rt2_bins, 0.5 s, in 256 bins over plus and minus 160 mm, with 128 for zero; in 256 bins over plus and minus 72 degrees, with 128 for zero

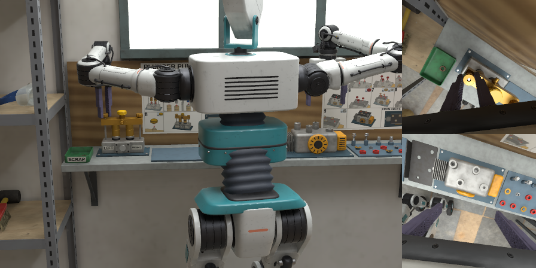R 311 -402 221, 0 0 -100, 0 -100 0, 128. L 545 433 162, 0 0 -100, 55 -83 0, 27. Base. Camera -1679 457 631, 95 -18 -25, -19 -98 -1

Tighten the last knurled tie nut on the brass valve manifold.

0 128 128 128 128 128 128 0 128 128 128 128 128 82 171 128 128 128
